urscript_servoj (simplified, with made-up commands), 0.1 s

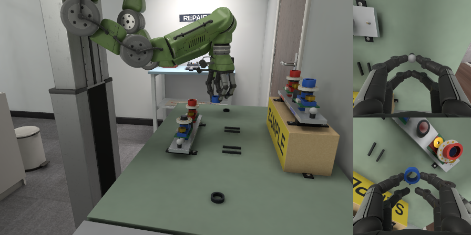R joints -31 -13 57 67 123 144 21, 431 11 149, 1 1 -100, -68 74 0, 28, tips 18 -22 147, 18 22 147, -18 13 144, -18 -13 144. L joints 4 -19 32 98 123 144 32, 401 224 91, 1 1 -100, -6 100 0, 13, tips 19 14 146, 18 -15 146, -18 -6 142, -18 5 142. Torso joints 812. Base. Camera 471 -873 366, -22 92 -33, 97 22 -2
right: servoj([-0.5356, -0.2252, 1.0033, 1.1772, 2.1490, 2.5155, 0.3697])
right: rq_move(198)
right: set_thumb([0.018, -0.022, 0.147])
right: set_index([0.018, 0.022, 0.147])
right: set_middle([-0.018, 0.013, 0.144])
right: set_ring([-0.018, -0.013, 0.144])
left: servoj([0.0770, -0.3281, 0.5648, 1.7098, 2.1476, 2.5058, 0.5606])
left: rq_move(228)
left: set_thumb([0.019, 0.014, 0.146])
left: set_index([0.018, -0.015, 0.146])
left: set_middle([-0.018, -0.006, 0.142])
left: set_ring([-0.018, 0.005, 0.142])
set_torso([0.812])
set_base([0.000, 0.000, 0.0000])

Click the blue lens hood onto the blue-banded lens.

right: servoj([-0.4663, -0.4764, 1.1329, 1.3117, 2.0916, 2.5826, 0.2454])
right: rq_move(230)
right: set_thumb([0.018, -0.011, 0.143])
right: set_index([0.018, 0.006, 0.141])
right: set_middle([-0.018, 0.007, 0.142])
right: set_ring([-0.018, -0.006, 0.142])
left: servoj([-0.0382, -0.3723, 0.4830, 1.8534, 2.1140, 2.5508, 1.0591])
left: rq_move(255)
left: set_thumb([0.019, 0.001, 0.141])
left: set_index([0.018, 0.004, 0.138])
left: set_middle([-0.018, 0.002, 0.138])
left: set_ring([-0.018, -0.003, 0.138])
set_base([0.000, 0.000, 0.0001])
